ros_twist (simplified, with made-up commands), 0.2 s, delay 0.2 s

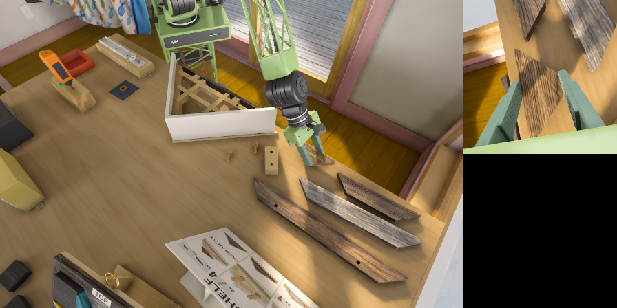R 1028 298 30, 47 32 -82, 56 -83 0, 53. Base. Camera 1398 -25 703, -55 9 -83, 23 97 -5

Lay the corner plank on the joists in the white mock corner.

twist: {linear: {x: -0.056, y: -0.081, z: 0.204}, angular: {x: 0.00, y: 0.00, z: 0.00}}
gripper: {position: 0.042}
cmd_vel: {linear: {x: 0.000, y: 0.000}, angular: {z: 0.00}}
